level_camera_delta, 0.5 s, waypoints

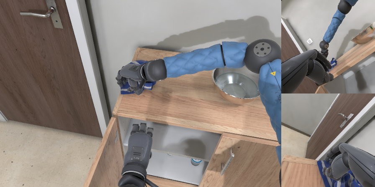R -71 693 643, -16 98 15, -73 -22 65, 21, tips 18 30 123, 25 68 125, 6 68 124, -15 69 121. L 5 657 385, 9 70 70, -10 71 -70, 15, tips 17 -31 124, 25 -63 125, 6 -62 124, -14 -63 121. Camera 1513, -2 75 66, 100 2 0

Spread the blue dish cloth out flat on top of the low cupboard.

R537505441500461499512t499488502i500500500m500501500r500500500 L500513499500500500501t501500500i500500500m500499500r500500500
